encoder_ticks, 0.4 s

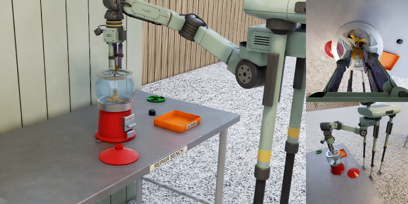R joints 18 109 -76 81 -72 107 52, 717 230 302, -1 0 -100, 27 -96 0, 27. Torso joints 611. Base. Camera -368 1381 645, 58 -76 -30, -79 -62 2
2257,3290,1187,2969,1226,3261,2642,27,611,0,0,2048

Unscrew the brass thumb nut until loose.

2253,3278,1200,2967,1211,3272,2013,0,611,0,0,2048
